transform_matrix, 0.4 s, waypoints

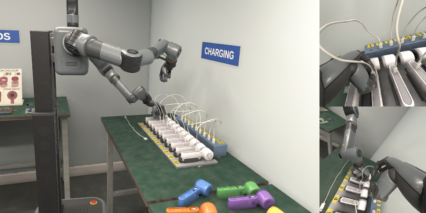R 557 -45 323, -8 -2 -100, 8 100 -2, 6, tips 17 31 107, 25 62 109, 6 44 75, -13 40 66. L 573 52 62, 15 -36 -92, -94 -34 -2, 0, tips 17 -34 107, 24 -52 109, 6 -45 63, -14 -43 56. Base. Camera 145 -1721 627, 22 94 -25, 97 -22 5
right matrix: -0.994 0.076 -0.084 0.557 0.078 0.997 -0.017 -0.045 0.082 -0.024 -0.996 0.323; gripper: 0.006; thumb: 0.017 0.031 0.107; index: 0.025 0.062 0.109; middle: 0.006 0.044 0.075; ring: -0.013 0.040 0.066
left matrix: 0.304 -0.941 0.150 0.573 -0.867 -0.339 -0.365 0.052 0.394 -0.019 -0.919 0.062; gripper: 0.000; thumb: 0.017 -0.034 0.107; index: 0.024 -0.052 0.109; middle: 0.006 -0.045 0.063; ring: -0.014 -0.043 0.056
base: 0.000 0.000 0.000

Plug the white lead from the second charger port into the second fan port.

right matrix: -0.993 0.076 -0.085 0.559 0.078 0.997 -0.017 -0.045 0.084 -0.024 -0.996 0.322; ring: -0.014 0.040 0.066
left matrix: 0.325 -0.941 0.100 0.571 -0.866 -0.338 -0.369 0.051 0.381 0.033 -0.924 0.054; thumb: 0.020 -0.050 0.099; index: 0.023 -0.037 0.099; ring: -0.013 -0.043 0.056
